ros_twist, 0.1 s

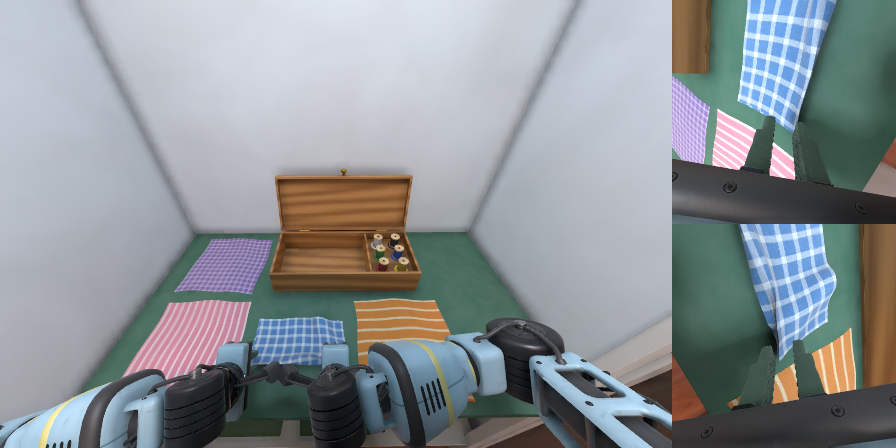R 355 0 59, 58 0 -82, 82 1 58, 20. L 356 187 60, 58 0 -82, -82 -1 -58, 20. Base. Head 0 38. Camera 152 0 608, 79 0 -62, 0 -100 0

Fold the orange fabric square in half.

right_twist: {linear: {x: 0.013, y: -0.059, z: 0.046}, angular: {x: 0.02, y: 0.43, z: -0.01}}
right_gripper: {position: 0.020}
left_twist: {linear: {x: 0.012, y: -0.054, z: 0.043}, angular: {x: 0.01, y: 0.42, z: 0.00}}
left_gripper: {position: 0.020}
cmd_vel: {linear: {x: 0.000, y: 0.000}, angular: {z: 0.00}}
head: {pan: 0.00, tilt: 0.00}
